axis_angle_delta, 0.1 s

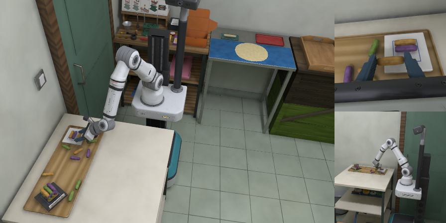R 501 -339 901, 2 -80 -60, -100 -1 -2, 53. Base. Camera 1472 269 2180, -70 -8 -71, -16 99 5

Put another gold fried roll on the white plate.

position: -3.0 -1.6 -0.9; rotation: 0.58 0.75 -0.32 1.6; gripper: 5.2
base: 0.0 0.0 0.0
